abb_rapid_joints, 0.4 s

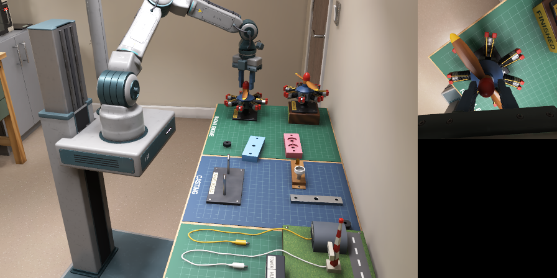R joints -90 51 -61 93 48 66 127, 403 426 936, 0 0 -100, 94 -34 0, 36. Torso joints 500. Base. Camera 692 -1147 1530, -24 85 -47, 96 27 -1
MoveAbsJ [-89.8,50.6,-61.4,93.0,47.9,66.3,126.6], vmax, fine, tool0;
g_MoveTo 36.0;
Set_torso [499.5];
Set_base [0.0,0.0,0.0];

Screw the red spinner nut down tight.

MoveAbsJ [-84.4,44.8,-50.5,92.8,38.3,61.2,81.0], vmax, fine, tool0;
